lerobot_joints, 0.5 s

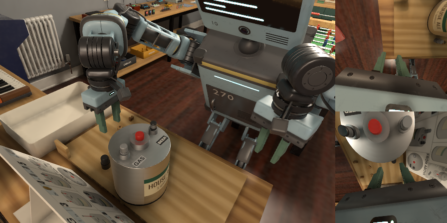R joints 155 30 -116 75 -60 89 124, 592 -214 1031, 0 3 -100, 100 10 1, 46. L joints 151 39 -92 100 -64 102 -132, 476 184 1076, 0 0 -100, -27 -96 -1, 30. Torso joints 340. Base. Camera 889 169 1432, -67 -43 -61, -57 82 5
{"right_j1.pos": 154.6, "right_j2.pos": 29.7, "right_j3.pos": -116.0, "right_j4.pos": 75.5, "right_j5.pos": -59.6, "right_j6.pos": 88.6, "right_j7.pos": 123.6, "right_grip.pos": 42, "left_j1.pos": 151.3, "left_j2.pos": 38.8, "left_j3.pos": -92.3, "left_j4.pos": 99.9, "left_j5.pos": -64.4, "left_j6.pos": 101.9, "left_j7.pos": -132.5, "left_grip.pos": 27, "t1.pos": 340.4, "forward.pos": 0.0, "left.pos": 0.0, "turn_left.pos": 0.0}

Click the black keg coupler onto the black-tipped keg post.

{"right_j1.pos": 145.8, "right_j2.pos": 36.2, "right_j3.pos": -119.9, "right_j4.pos": 79.1, "right_j5.pos": -64.6, "right_j6.pos": 78.0, "right_j7.pos": 115.4, "right_grip.pos": 42, "left_j1.pos": 151.2, "left_j2.pos": 38.8, "left_j3.pos": -92.3, "left_j4.pos": 99.9, "left_j5.pos": -64.4, "left_j6.pos": 101.9, "left_j7.pos": -132.5, "left_grip.pos": 27, "t1.pos": 341.0, "forward.pos": -0.2, "left.pos": 0.0, "turn_left.pos": 0.0}
